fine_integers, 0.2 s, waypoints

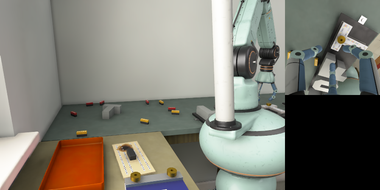R -9 -467 81, 0 -1 -100, -78 62 -1, 63, tips 0 -40 147, 34 20 147, -34 20 147. Base. Camera -327 775 381, 70 -67 -25, -70 -72 0
-864,-46732,8107,13632,-28281,121,6288,0,-3976,14674,3422,1983,14677,-3372,1962,14652,0,0,0

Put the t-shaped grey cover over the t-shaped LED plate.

2747,-43129,8407,15202,-27441,-6,6349,0,-4001,14670,3463,2021,14669,-3416,2002,14640,-5,2,-1
